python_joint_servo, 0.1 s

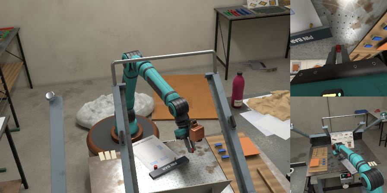R joints 16 20 80 5 53 -9, 933 -228 77, 45 -6 -89, 14 99 1, 17. Base. Camera 1735 -1172 1090, -67 55 -49, 66 75 -6
arm.servo_j([0.271, 0.356, 1.389, 0.081, 0.926, -0.157])
arm.gripper.move(0.017)
base.move(0.000, 0.000, 0.000)

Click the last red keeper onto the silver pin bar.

arm.servo_j([0.341, 0.297, 1.509, 0.113, 0.877, -0.233])
arm.gripper.move(0.000)
